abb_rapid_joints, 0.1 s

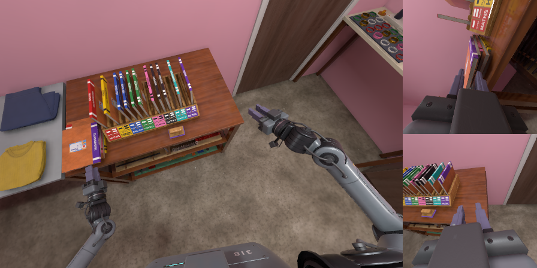R joints -16 54 3 131 -25 -28 61, 496 -274 256, 84 33 -43, 37 -93 0, 28. L joints -32 43 -19 93 52 5 -41, 384 507 62, 95 32 -6, -6 -2 -100, 28. Torso joints 463. Base. Camera 215 -8 790, 36 -5 -93, -14 -99 0
T_ROB_R: MoveAbsJ [-16.4,54.5,2.6,130.8,-25.3,-28.1,61.3], vmax, fine, tool0;
T_ROB_R: g_MoveTo 27.7;
T_ROB_L: MoveAbsJ [-32.1,43.0,-19.3,92.7,51.9,4.8,-41.4], vmax, fine, tool0;
T_ROB_L: g_MoveTo 27.7;
Set_torso [462.8];
Set_base [0.0,0.0,0.0];

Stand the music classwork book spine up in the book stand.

T_ROB_R: MoveAbsJ [-16.3,54.3,2.4,130.8,-25.2,-28.1,61.1], vmax, fine, tool0;
T_ROB_L: MoveAbsJ [-26.3,39.6,-20.4,85.4,51.7,10.2,-40.6], vmax, fine, tool0;
Set_base [0.0,0.2,0.0];
